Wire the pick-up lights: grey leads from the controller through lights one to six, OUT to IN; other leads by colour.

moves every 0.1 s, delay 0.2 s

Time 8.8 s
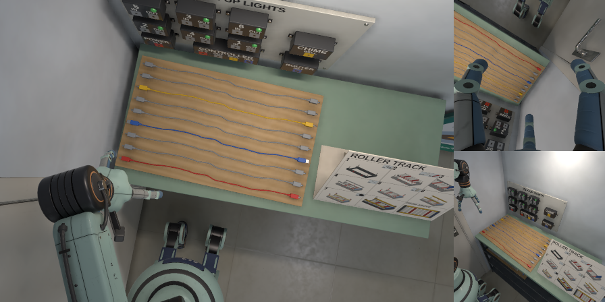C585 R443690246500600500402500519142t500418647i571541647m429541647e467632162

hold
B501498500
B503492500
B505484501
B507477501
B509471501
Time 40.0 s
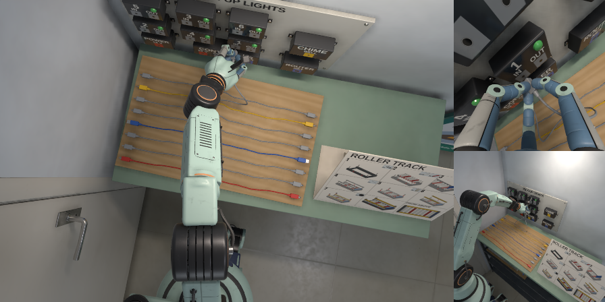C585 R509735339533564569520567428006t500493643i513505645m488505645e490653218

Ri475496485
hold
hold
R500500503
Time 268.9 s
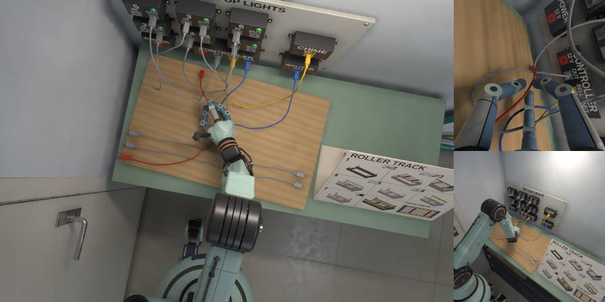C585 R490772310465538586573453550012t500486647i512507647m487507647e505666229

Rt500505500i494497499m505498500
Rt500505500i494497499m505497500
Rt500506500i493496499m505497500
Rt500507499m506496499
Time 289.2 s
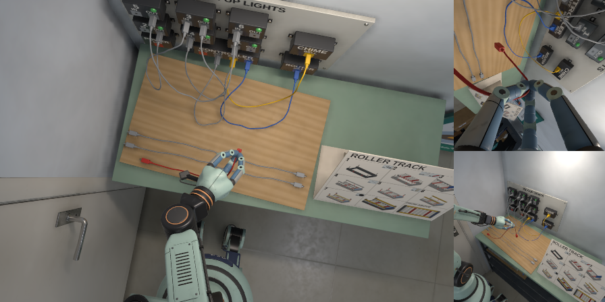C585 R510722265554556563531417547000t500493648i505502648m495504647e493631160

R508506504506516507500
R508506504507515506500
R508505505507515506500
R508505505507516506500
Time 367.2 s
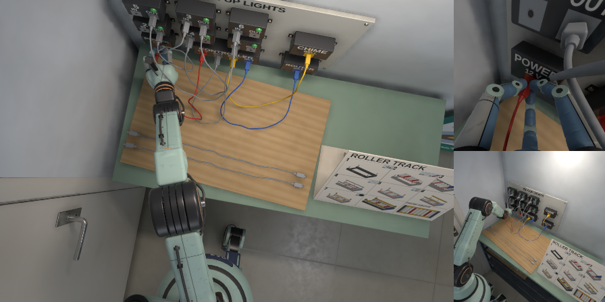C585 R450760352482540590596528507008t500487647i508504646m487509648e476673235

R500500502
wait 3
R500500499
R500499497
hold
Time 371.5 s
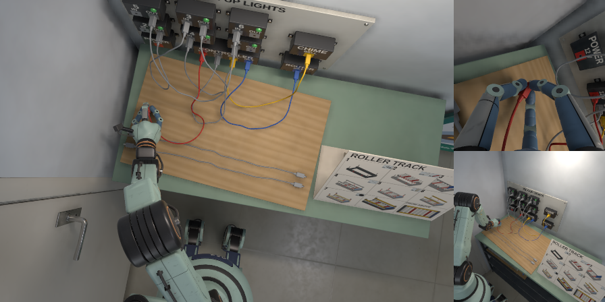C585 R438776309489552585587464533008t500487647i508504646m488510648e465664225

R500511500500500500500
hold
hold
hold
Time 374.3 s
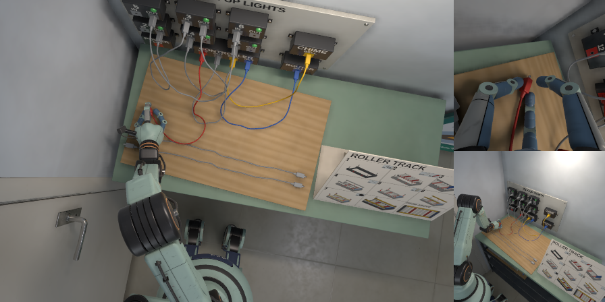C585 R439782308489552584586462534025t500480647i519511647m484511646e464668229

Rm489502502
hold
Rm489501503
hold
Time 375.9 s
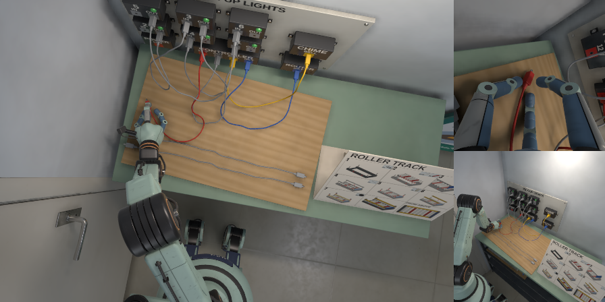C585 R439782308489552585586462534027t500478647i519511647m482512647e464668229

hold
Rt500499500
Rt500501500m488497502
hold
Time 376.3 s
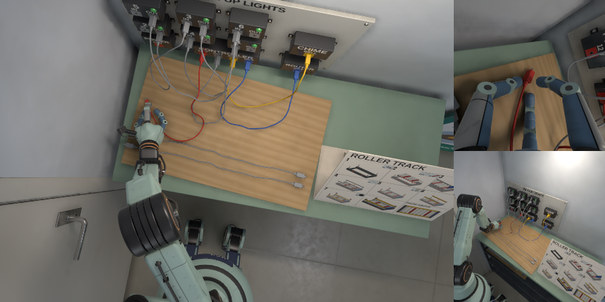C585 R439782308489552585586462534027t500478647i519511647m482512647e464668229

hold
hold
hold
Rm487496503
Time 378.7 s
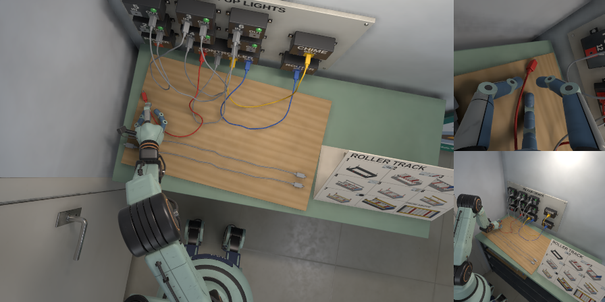C585 R439782308490552585586461534026t500479647i519511647m482511647e464668229

hold
hold
hold
hold
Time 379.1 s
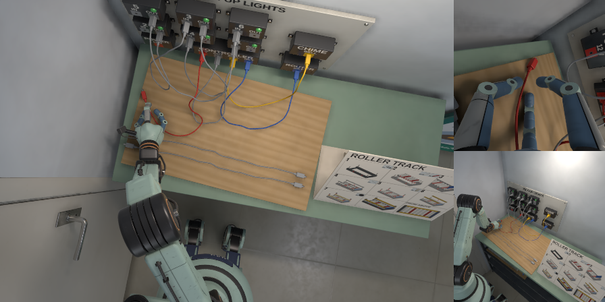C585 R439782308490552585586461534026t500479647i519511647m482510646e464668229

hold
hold
hold
hold
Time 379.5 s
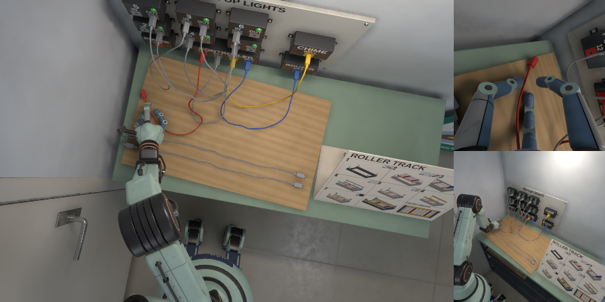C585 R439782308490552585586461534026t500479647i519511647m482510646e464668229

hold
hold
hold
Rm486496503
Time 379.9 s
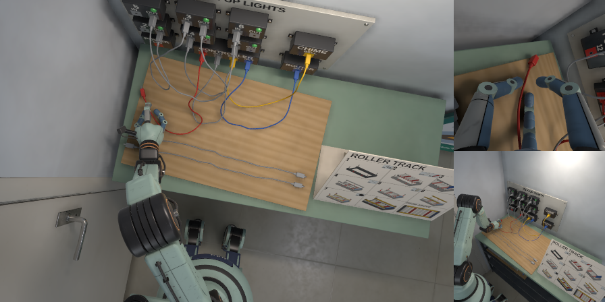C585 R439782308490552585586461534026t500479647i519511647m482510646e464668229

hold
hold
hold
hold
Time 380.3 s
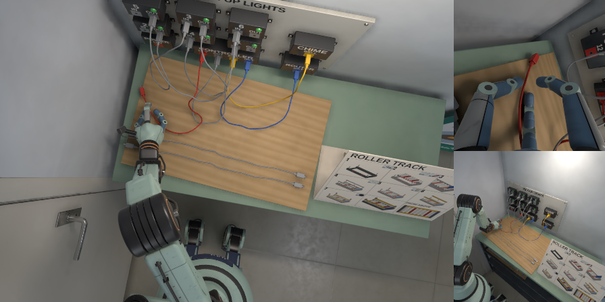C585 R439782308490552585586462534026t500479647i519511647m482510647e464668229

Rm485497502
hold
hold
hold
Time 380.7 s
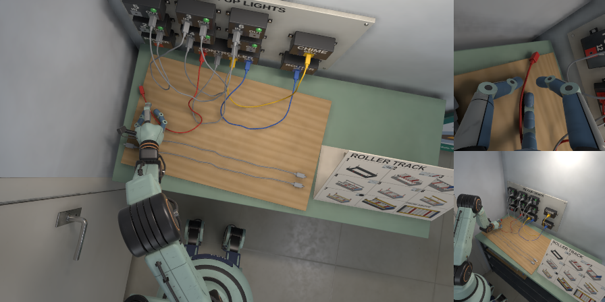C585 R439782308490552585586462534026t500479647i519511647m482510647e464668229

hold
Rm485497503
hold
hold
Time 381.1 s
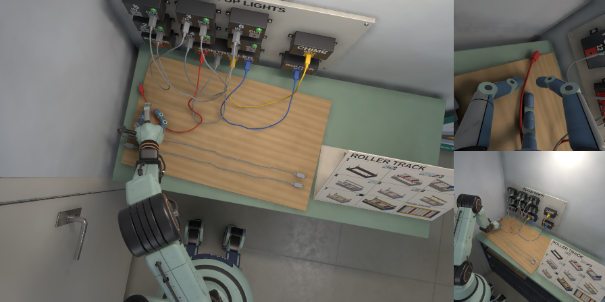C585 R439782308490552585586462534026t500479647i519511647m482510646e464668229

hold
hold
hold
hold
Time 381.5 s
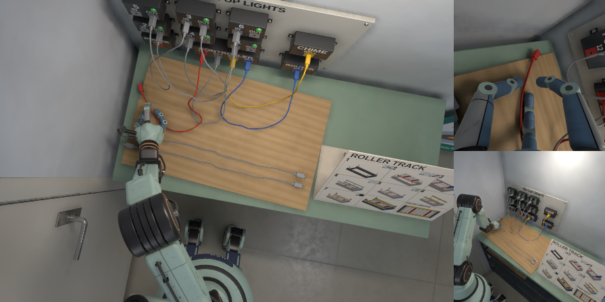C585 R439782308490552585586462534026t500479647i519511647m482510646e464668229

hold
Rm485497503
hold
hold
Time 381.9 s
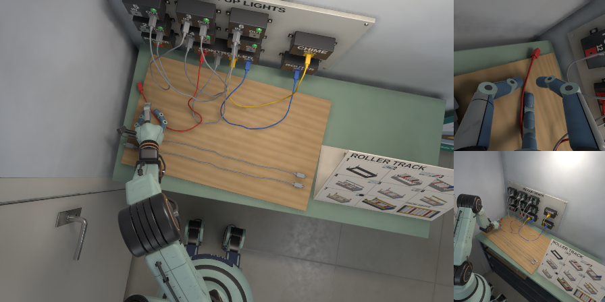C585 R439782308490552585586461534026t500479647i519511647m482510646e464668229

hold
hold
hold
hold
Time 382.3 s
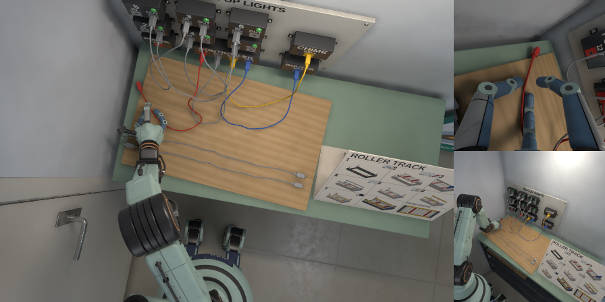C585 R439782308490552585586461534026t500479647i519511647m482510647e464668229

Rm486498503
hold
hold
hold
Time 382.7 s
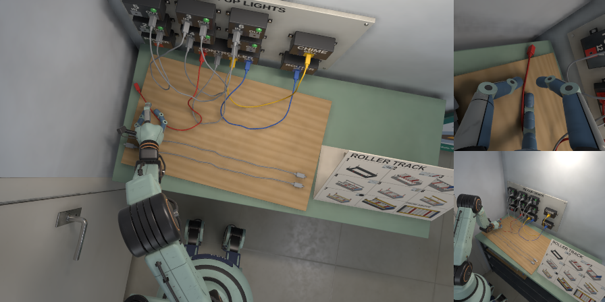C585 R439782308490552585586461534026t500479647i519511647m482511647e464668229

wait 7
Rm486497503
hold
hold
hold
hold
hold
hold
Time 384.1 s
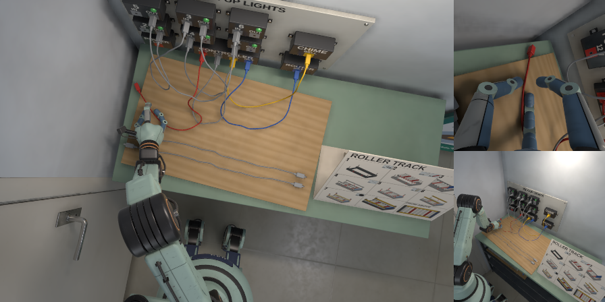C585 R439782308490552585586461534026t500479647i519511647m482511647e464668229

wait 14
R499503500t500506500i495497500m497496502
Rm502497501
R499503500t500506500m504497500
R498503500t500506500i495497500m506496499
R499503500t500506500i495497500m505495499
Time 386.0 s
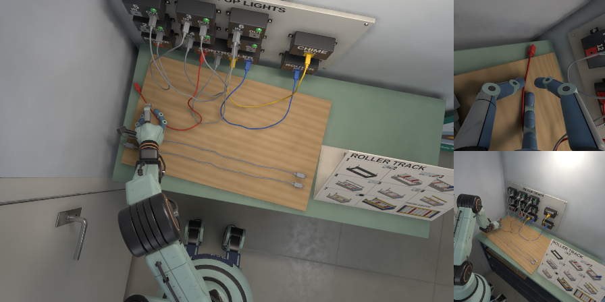C585 R439782308490553584586462534019t500484647i515509647m484511648e464668228

R499502499t500506500i495497500m504496500
R500502499t500506500i495497500m504496500
Rt500506500i495497500m504496500
Rt500506500i495497500m504496500
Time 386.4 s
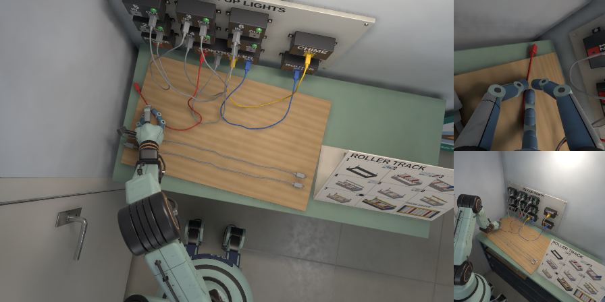C585 R438783308489553584586462535006t500490647i510506647m490507647e463668229

R500501499t500506499i494496499m504496499
Rt500506499i493496499m505496500
R500501500i493495498m505496499
Rm506495499
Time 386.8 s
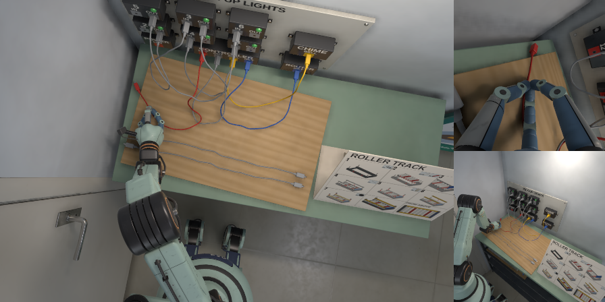C585 R439783308489553584586462535000t500494648i507505649m493505648e463668229

Rt500509496i490493494m507494495
Rt500516492i481489488m516490489
Rt500522487i473484480m523485482
Rt500517490i479487485m518488487
R500500500497498498500t500513493i484490490m513491491
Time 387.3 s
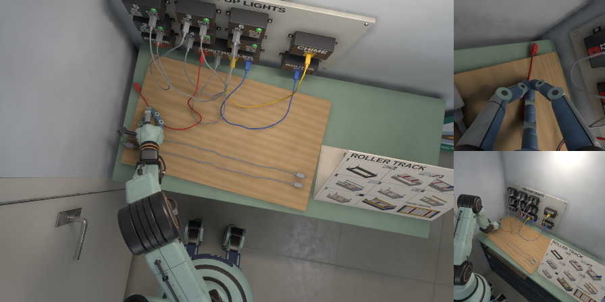C585 R439783307489553584586462535000t500495649i507504649m495505648e463668229

R500500500494496497500
R500500501491494496500
R501500500489492495500i483489489m514490491
R503500496491489496500t500515492i481488487m516488489
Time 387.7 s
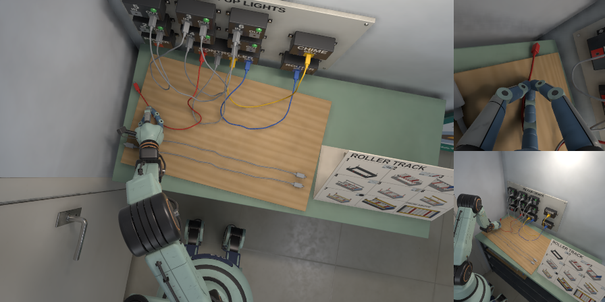C585 R438783308488556582584462539000t500496649i506505649m495505648e464667228

R506501492494487497500t500517490i479486485m518487487
R507501491495486498500t500518489i477485483m521486485
R507501490496485498500t500520488i475484481m522485483
R507501491497485499500t500521487i473483479m524484481
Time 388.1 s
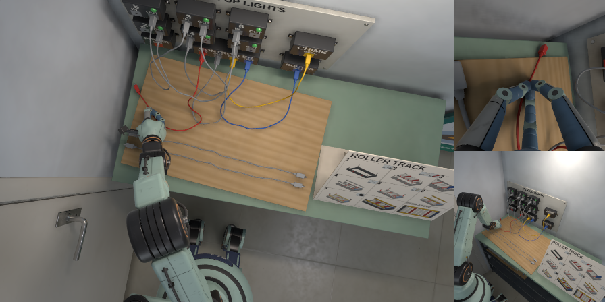C585 R439783306480567572574462555000t500496648i506505649m495505648e470663226

R506501492498485500500
R507501493499484499500
R507501494499484499500
R506501497499485500500
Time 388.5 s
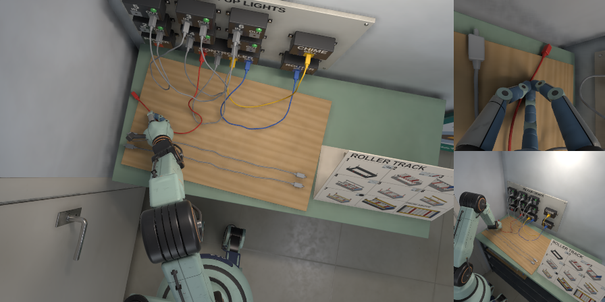C585 R441783302466570563560464572000t500497648i506505649m495506648e476661226

R506501500499485500500
R506501501500484500500
R506501503500484500500
R506501504500484500500
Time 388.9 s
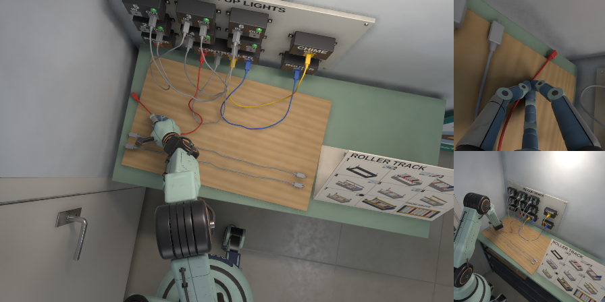C585 R444783301453571553541464584000t500496648i506505649m495506648e482662227

R506501506500485500500
R506501507500485500500
R506501509500485500500
R505501510500484500500
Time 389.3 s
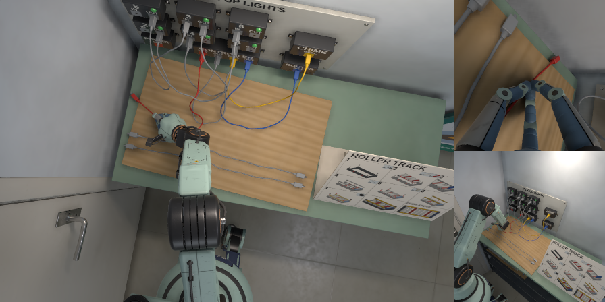C585 R446783301442570541520464591000t500496648i506505649m495506648e487665230

R505501510500486500500
R504501510499488500500
R503501508499491500500
R501501505500495500500
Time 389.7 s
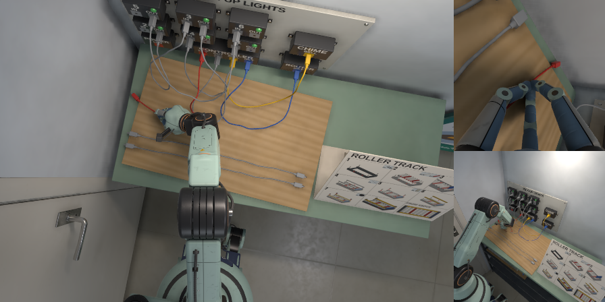C585 R448783304435570529502464593000t500496648i506505649m495506648e490670234

R500501502
hold
hold
hold
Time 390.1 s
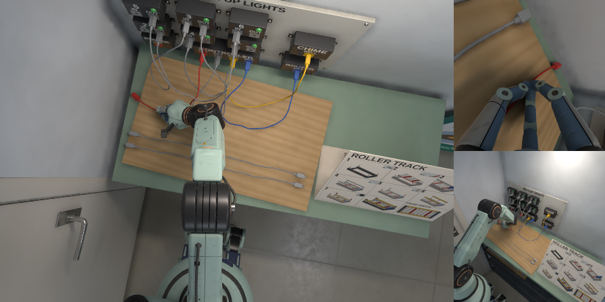C585 R449783307432571521491464593000t500497648i506505649m495506648e492673236

hold
hold
hold
hold
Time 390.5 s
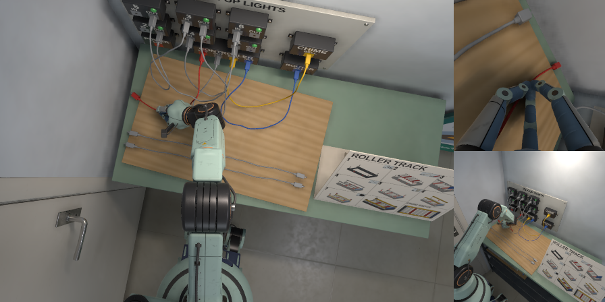C585 R449783307432571521491464593000t500497648i506505649m495506648e492673236

hold
hold
hold
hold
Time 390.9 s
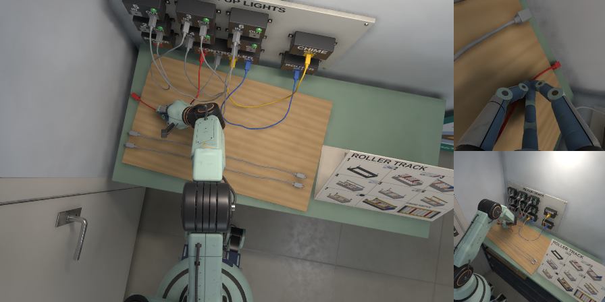C585 R449783307432571521491464593000t500497648i506505649m495506648e492673236

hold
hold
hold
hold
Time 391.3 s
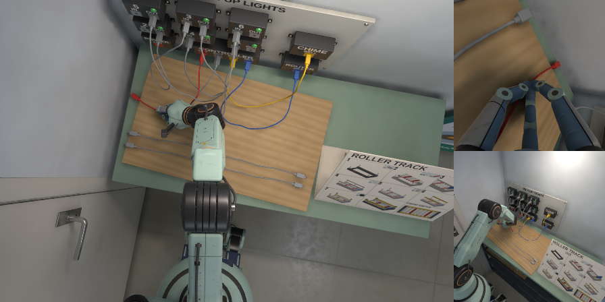C585 R449783307432571521491464593000t500497648i506505649m495506648e492673236

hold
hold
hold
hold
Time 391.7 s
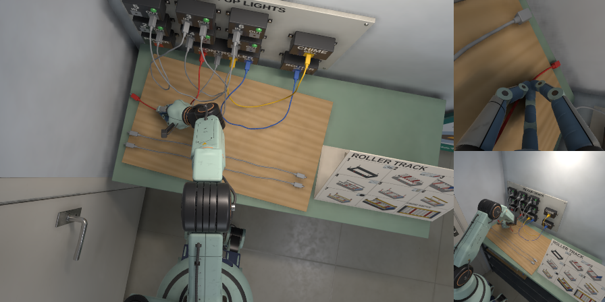C585 R449783307432571521491464593000t500497648i506505649m495506648e492673236

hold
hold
Rt500521487
hold
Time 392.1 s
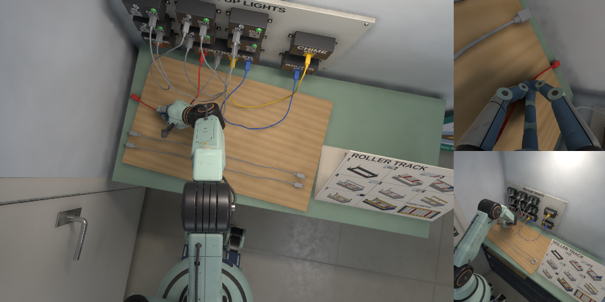C585 R449783307433571521491464593000t500497648i506505649m495506648e492673236

hold
hold
hold
hold
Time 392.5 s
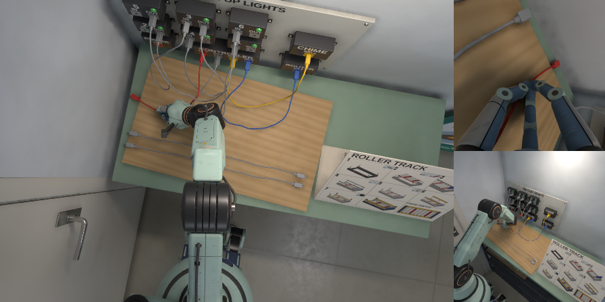C585 R449783307433571521491464593000t500497648i506505649m495506648e492673236

hold
hold
hold
hold
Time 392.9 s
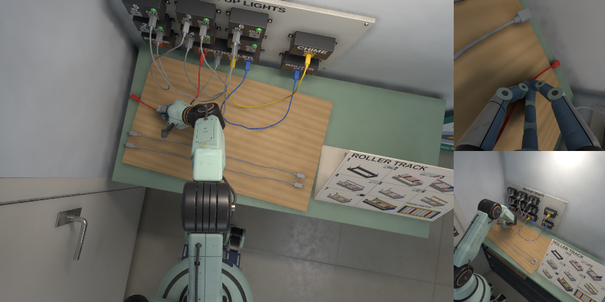C585 R449783307433571521491464593000t500497648i506505649m495506648e492673236

hold
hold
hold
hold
